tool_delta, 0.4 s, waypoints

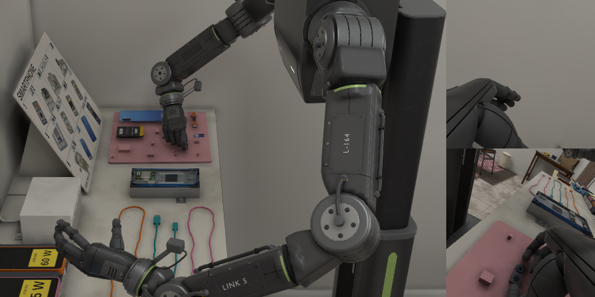R -71 963 1772, 24 97 -2, 2 -3 -100, 21, tips 13 16 91, 14 63 92, 5 36 63, -8 34 55, -18 33 50. L -203 721 1040, -43 -17 89, 86 23 46, 81, tips 13 10 103, 18 -89 104, 3 -89 105, -11 -90 102, -24 -88 86. Base. Camera 971, 1 48 88, 100 -3 0

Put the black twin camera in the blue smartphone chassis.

R499500505500500500500t500500499m500500499r500500499l500500499 L500500500 B500500500
